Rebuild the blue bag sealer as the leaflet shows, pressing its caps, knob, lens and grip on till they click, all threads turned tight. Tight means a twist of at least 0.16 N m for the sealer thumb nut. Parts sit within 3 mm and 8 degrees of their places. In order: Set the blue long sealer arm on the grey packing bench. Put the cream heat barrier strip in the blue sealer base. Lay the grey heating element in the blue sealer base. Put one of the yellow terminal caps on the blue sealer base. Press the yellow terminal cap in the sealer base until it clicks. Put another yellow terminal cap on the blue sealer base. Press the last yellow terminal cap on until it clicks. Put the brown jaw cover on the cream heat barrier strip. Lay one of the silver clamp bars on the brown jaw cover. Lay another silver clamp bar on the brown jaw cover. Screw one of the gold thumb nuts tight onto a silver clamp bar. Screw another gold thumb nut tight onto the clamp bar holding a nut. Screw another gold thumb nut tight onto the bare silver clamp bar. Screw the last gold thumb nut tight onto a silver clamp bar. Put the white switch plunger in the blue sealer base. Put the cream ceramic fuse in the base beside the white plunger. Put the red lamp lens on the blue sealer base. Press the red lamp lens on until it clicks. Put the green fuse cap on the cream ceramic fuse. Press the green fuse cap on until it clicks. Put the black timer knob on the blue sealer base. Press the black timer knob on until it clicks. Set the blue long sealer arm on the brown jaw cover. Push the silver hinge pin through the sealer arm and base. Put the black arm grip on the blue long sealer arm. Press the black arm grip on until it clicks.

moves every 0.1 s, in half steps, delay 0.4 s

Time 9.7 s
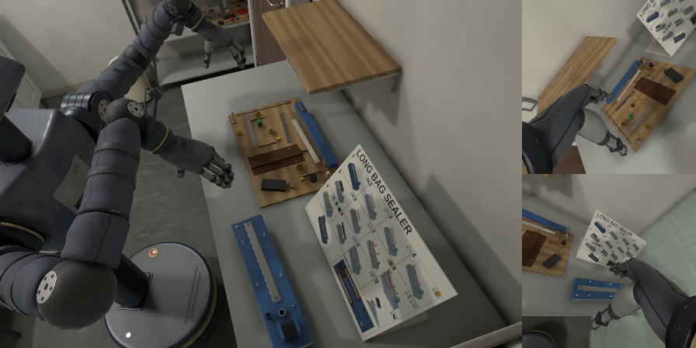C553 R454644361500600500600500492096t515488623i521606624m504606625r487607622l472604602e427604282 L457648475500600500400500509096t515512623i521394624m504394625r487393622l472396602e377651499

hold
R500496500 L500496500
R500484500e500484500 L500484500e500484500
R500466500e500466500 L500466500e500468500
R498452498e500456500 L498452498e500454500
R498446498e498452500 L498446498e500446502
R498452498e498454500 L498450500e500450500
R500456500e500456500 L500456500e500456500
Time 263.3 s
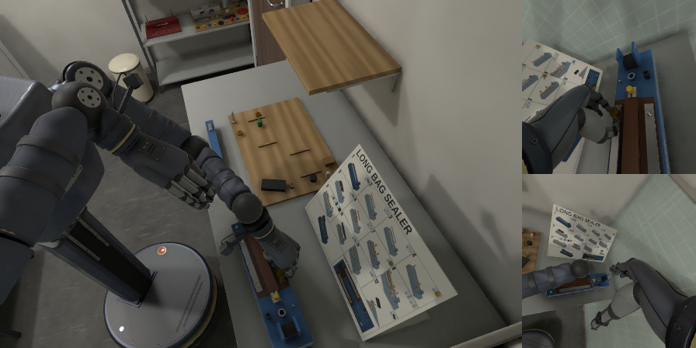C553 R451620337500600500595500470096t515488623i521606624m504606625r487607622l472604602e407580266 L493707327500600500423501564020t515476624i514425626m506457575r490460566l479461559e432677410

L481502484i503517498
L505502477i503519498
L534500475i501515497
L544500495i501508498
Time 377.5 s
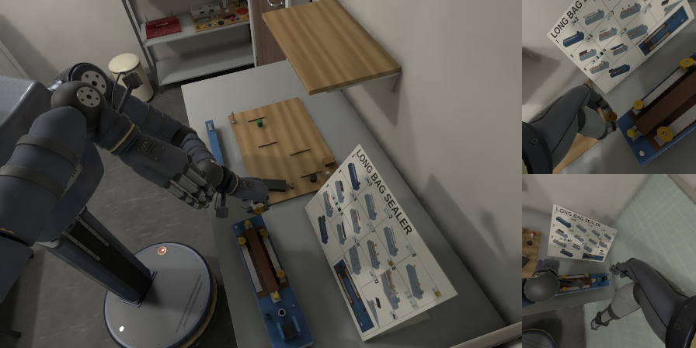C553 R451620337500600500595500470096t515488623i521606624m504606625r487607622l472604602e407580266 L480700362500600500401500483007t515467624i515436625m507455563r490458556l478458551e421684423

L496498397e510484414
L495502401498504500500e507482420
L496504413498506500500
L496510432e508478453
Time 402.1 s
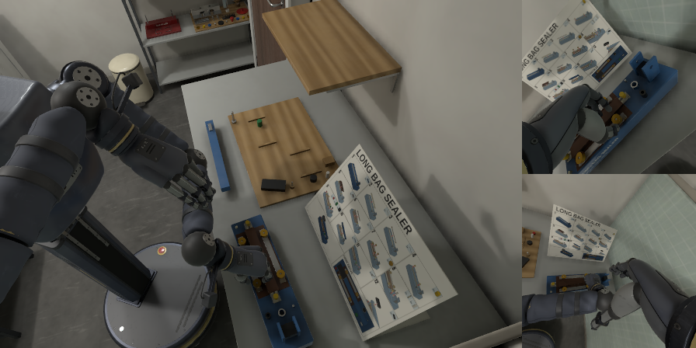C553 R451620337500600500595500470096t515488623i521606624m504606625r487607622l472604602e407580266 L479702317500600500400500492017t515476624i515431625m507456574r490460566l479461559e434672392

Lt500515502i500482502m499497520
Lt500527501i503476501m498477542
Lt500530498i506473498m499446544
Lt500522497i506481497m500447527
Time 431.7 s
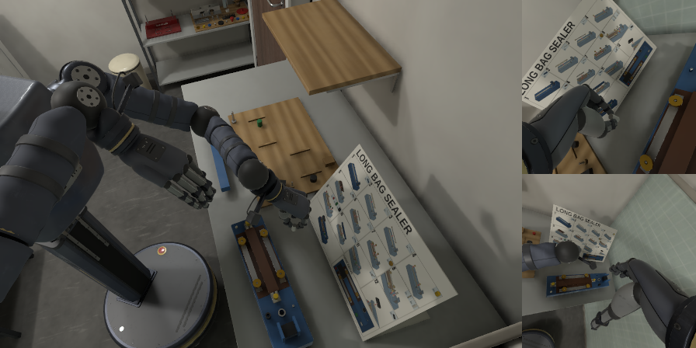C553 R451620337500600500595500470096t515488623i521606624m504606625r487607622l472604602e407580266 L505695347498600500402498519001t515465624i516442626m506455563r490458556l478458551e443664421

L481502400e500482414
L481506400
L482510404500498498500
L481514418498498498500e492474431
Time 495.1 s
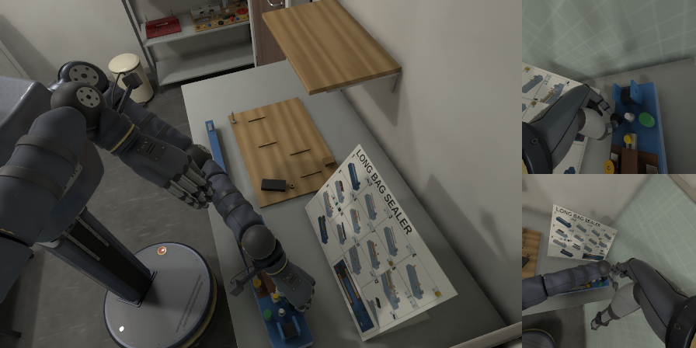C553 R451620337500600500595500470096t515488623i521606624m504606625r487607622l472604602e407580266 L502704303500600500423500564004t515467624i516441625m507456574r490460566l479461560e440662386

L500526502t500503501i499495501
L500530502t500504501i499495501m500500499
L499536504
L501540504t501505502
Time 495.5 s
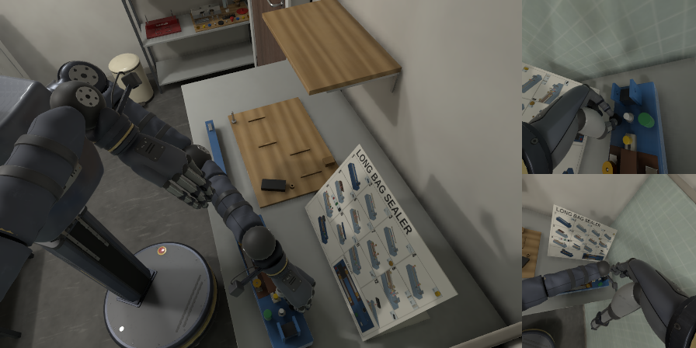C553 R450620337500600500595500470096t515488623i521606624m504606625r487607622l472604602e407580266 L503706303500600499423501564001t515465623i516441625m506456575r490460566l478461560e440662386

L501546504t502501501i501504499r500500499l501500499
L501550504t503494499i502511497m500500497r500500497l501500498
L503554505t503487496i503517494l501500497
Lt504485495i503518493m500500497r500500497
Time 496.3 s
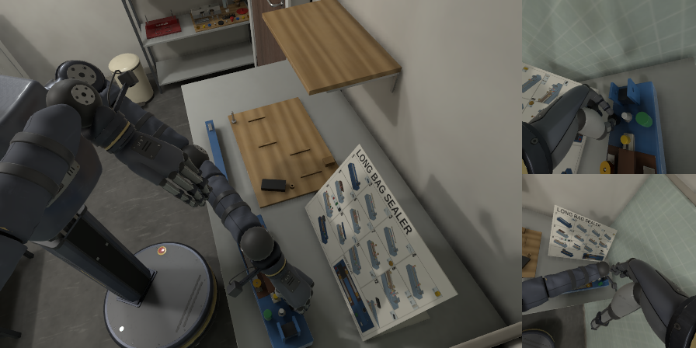C553 R449620338501600500595499470096t515488623i521606624m504606625r487607622l472604602e407580266 L502706302501600499423502564000t513464622i516441625m506456572r490460564l479461558e440662385

L503522505t503491498i501510497m500501500r499500500l501500500
L503496505t503502501i500499500m500500502r500500502l500500502
L503490505t502511502i499492501m500499504r500499505l499499504
L501490504t502512502i499489501l500500504
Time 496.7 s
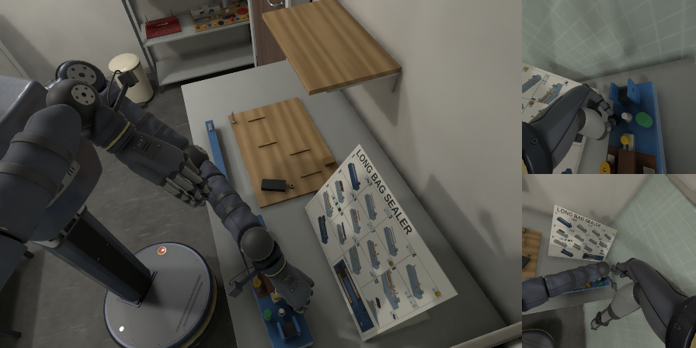C553 R449620338501600500595499470096t515488623i521606624m504606625r487607622l472604602e407580266 L502706302501600499423502564000t513464622i516441624m507456568r490460560l479461554e440662385

Lt500509501i499492501m500500502r500499503l500500503
Lm500500502r500500502
Lt500501500
Lm499500501
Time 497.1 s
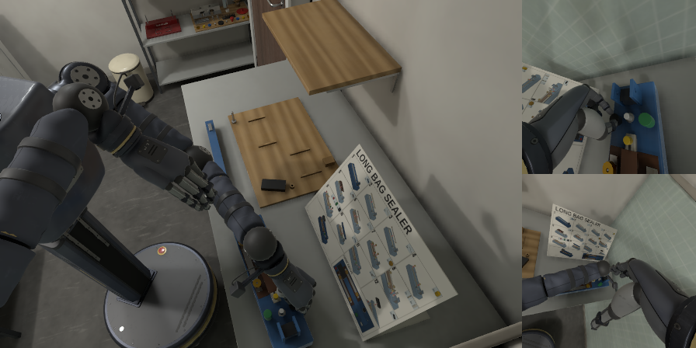C553 R451621337500600500595500470096t515488623i521606624m504606625r487607622l472604602e407580266 L503705303500600500423499564012t515472624i515435625m507455571r490459564l478460558e440662386

L502504498m499501501
L502504498m500501501
hold
hold
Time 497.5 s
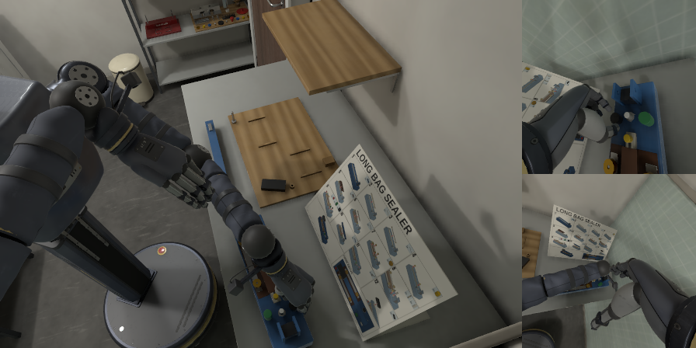C553 R451620337500600500595500470096t515488623i521606624m504606625r487607622l472604602e407580266 L502705303500600500423500564017t515475624i515432626m506455573r490459566l478461559e440662386

hold
hold
L500490500t500499500
L498480500
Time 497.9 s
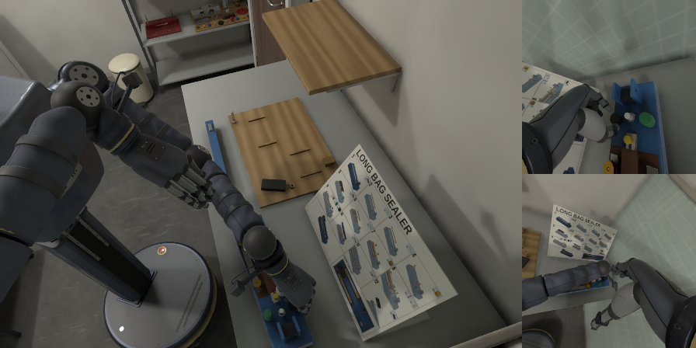C553 R450620337500600500595500470096t515488623i521606624m504606625r487607622l472604602e407580266 L503705303500600500423500564016t515475625i515432626m506456574r490459566l478461559e440662386

L500464500
L500456502
L500452502
L500460500
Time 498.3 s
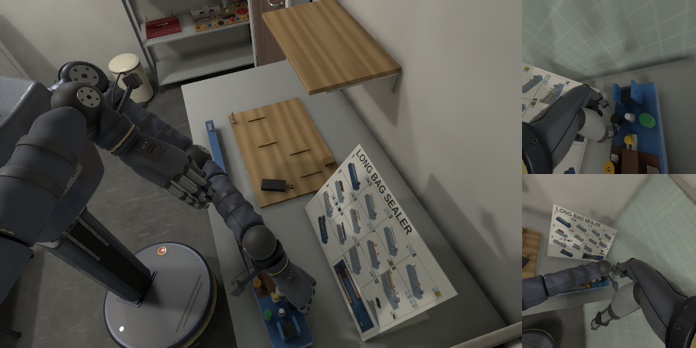C553 R451620337500600500595500470096t515488623i521606624m504606625r487607622l472604602e407580266 L503703303500600500423500564016t515475625i515432626m506456574r490459566l478461559e441662386

L500474500
hold
L500500500
hold
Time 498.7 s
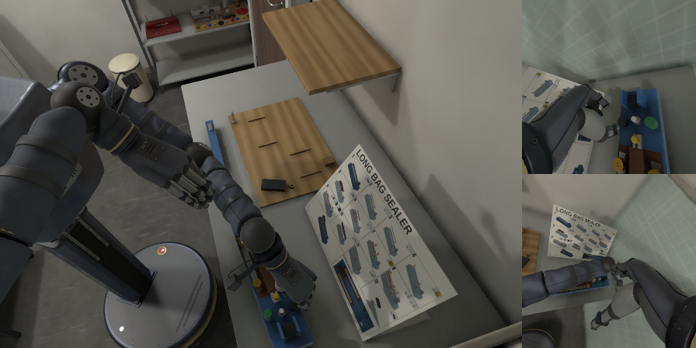C553 R451620337500600500595500470096t515488623i521606624m504606625r487607622l472604602e407580266 L503694303500600500423500564015t515474624i515432626m506456574r490459566l478461559e442659386

hold
Lt499504501i500495501m499500504
Lt499515502i500483502m499498520
Lt500528501i503472501m498477542
Lt500531498i506471498m498444544
Lt501522496i506481496m500447527
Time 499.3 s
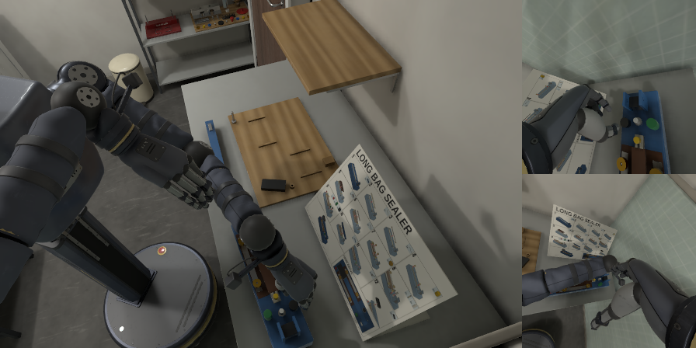C553 R451620337500600500595500470096t515488623i521606624m504606625r487607622l472604602e407580266 L503693303500600500423500564016t515475625i515431626m506456574r490459566l478461559e443659386

Li506491497m502462507
Lm502484500
hold
hold
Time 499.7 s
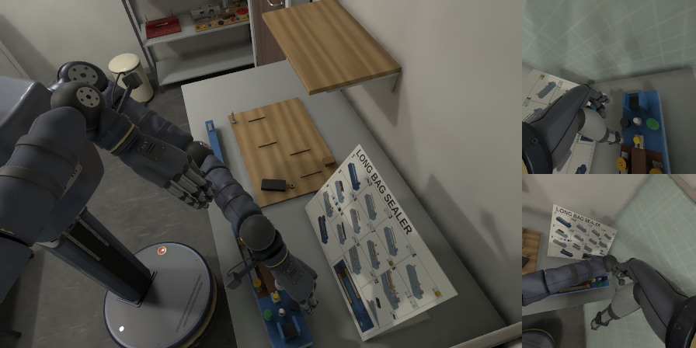C553 R451620337500600500595500470096t515488623i521606624m504606625r487607622l472604602e407580266 L503693303500600500423500564068t515501626i518403627m504433618r490459566l478461559e443659386

hold
hold
hold
hold
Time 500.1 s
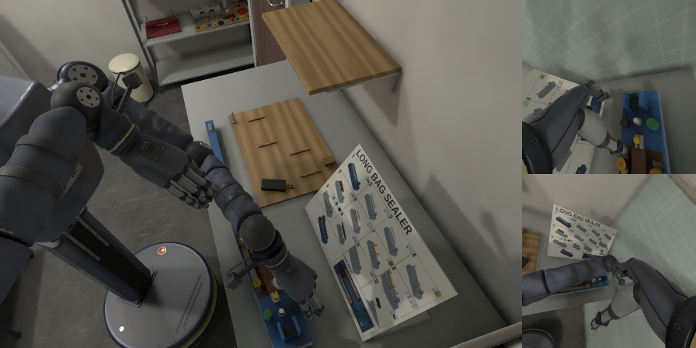C553 R451620337500600500595500470096t515488623i521606624m504606625r487607622l472604602e407580266 L503693303500600500423500564096t515512623i524399626m506394625r490459566l478461559e443659386

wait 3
L496488511t500488502i500504500m500507500
L491476525502498502500t500482502i500509500m500512500
L486474546503494503500i500507499m500511500
L478480565503492503500t499489500i500504498m500512500
L472490584503488505500t499489500i500507499m500512500
L469498598503486505500t500495500i500511500m500512500e494530585
L467502605503484505500t500496500i500512500m500511500
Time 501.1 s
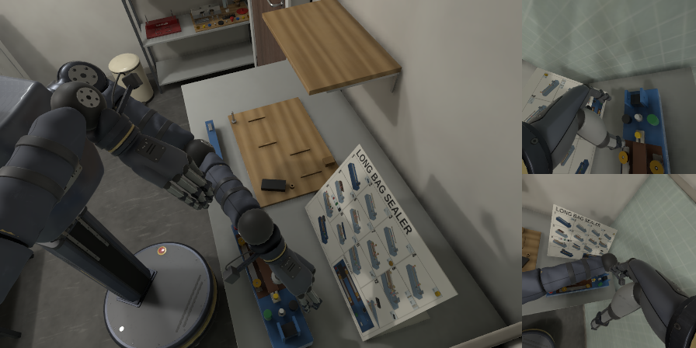C553 R451620337500600500595500470096t515488623i521606624m504606625r487607622l472604602e407580266 L501689308499600501422499562075t516496625i523408627m506404625r490459566l478461559e443660390

L467506607503484505500t500498500i500504500m500505500
L467510605503484505500i500504500m500503500
L467512605503484505500t500497500
L467512605501482504500i500502500m500502500
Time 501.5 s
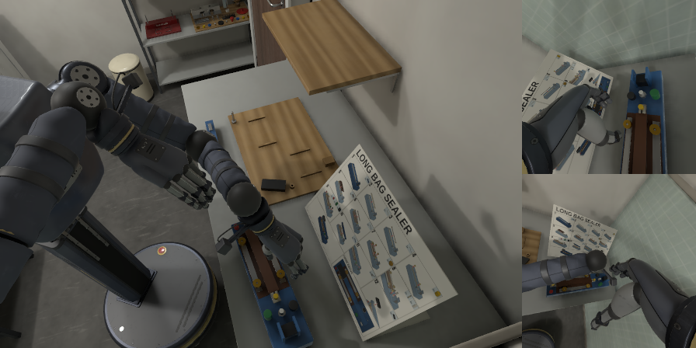C553 R451620337500600500595500470096t515488623i521606624m504606625r487607622l472604602e407580266 L495688328497600502416496554054t515488625i523419626m506419626r490459566l478461559e442667407

L467514605502480502500t501487498i500507499m500507498r500500498l501500499
L465516605502480502500t500499500i500501500m501500500r500501500l501500500
L465516605501482504500t500502500i500499500
L466518603501482504500r500500501
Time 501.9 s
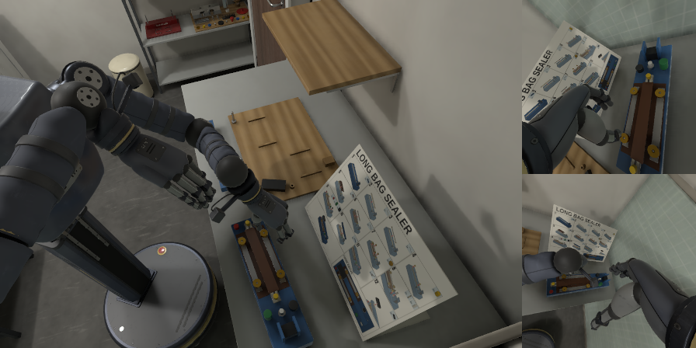C553 R451620337500600500595500470096t515488623i521606624m504606625r487607622l472604602e407580266 L488690350494600503410493543047t515485625i523422626m506422626r490459566l478461559e435672426

L466518603502480502500m500499500l500500501
L464518603502480502500
L462518602502480502500
L460518602502478502500
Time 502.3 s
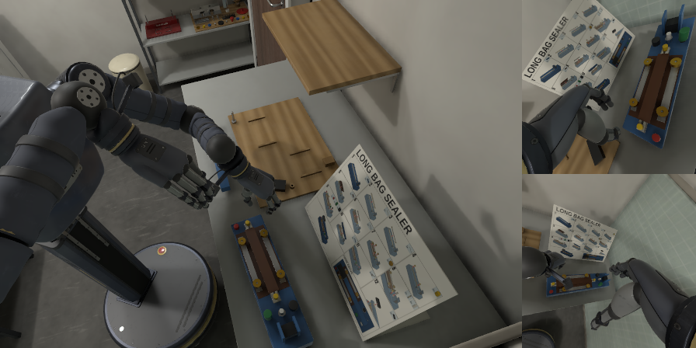C553 R451620337500600500595500470096t515488623i521606624m504606625r487607622l472604602e407580266 L480693373492600502405491530045t515483624i523423625m507423625r490460566l479461559e425674445

L460518600502478502500e432456588
L458520599502478502500e429446585
L456522601502478500500
L452522598500478500500
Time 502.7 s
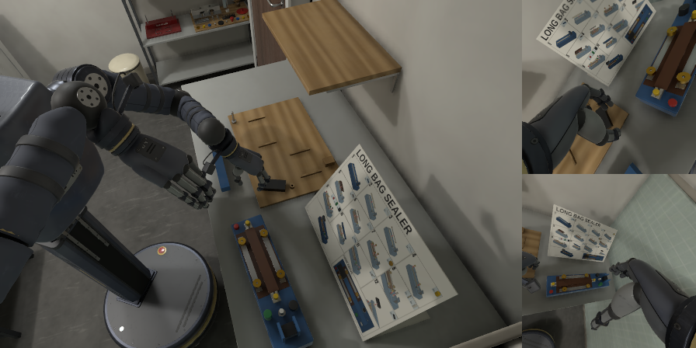C553 R451620337500600500595500470096t515488623i521606624m504606625r487607622l472604602e407580266 L473697392490600501402490517046t515483624i523423625m507423625r490460566l479461560e415672459

L451520594500478500500e404458549
L447520593500478500500e383490522
L443524594502478500500e372500507
L438524589502478498500e372494497
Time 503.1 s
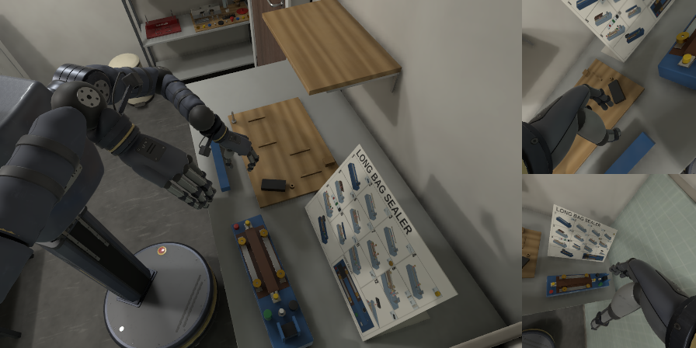C553 R451620337500600500595500470096t515488623i521606624m504606625r487607622l472604602e407580266 L463702416490600499401490499046t515483624i523423625m507423625r490460566l479461560e394657481

L435524582503478497500e372492487
L439524567504482493500e379500472
L446522550504486491500e388518451
L459520528504492491500e409526446
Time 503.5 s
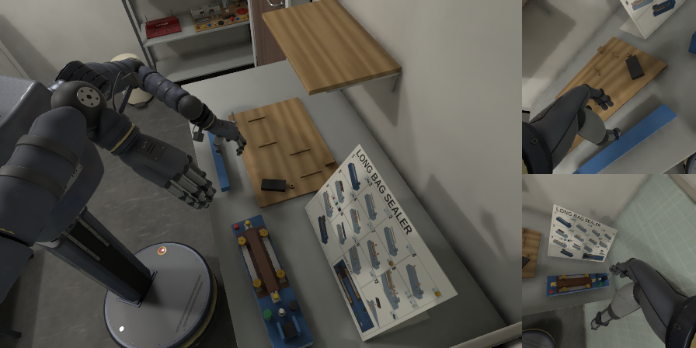C553 R451620337500600500595500470096t515488623i521606624m504606625r487607622l472604602e407580266 L452706435491600497402491483046t515483624i523423625m507423625r490460566l479461560e368655484

L473516513504496491500e436522454
L487510503503498495500e469512475
Le490506490
hold
